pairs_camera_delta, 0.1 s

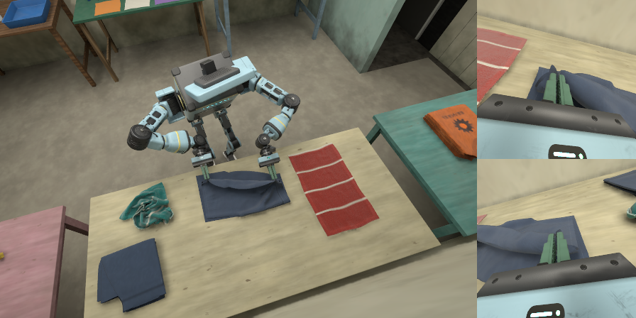R -172 99 1228, 29 94 -21, -96 27 -11, 5. L 191 98 1207, 28 94 -21, -96 26 -10, 5. Base. Camera 2000, -4 -50 -86

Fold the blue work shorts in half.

R: position x=-3 y=-4 z=+19 rotation rx=+1.5 ry=-0.4 rz=+0.2 grip=+1 | L: position x=-1 y=-2 z=+12 rotation rx=+1.1 ry=-0.3 rz=+0.0 grip=-5 | base forward=+0 left=+0 turn_left=+0.0
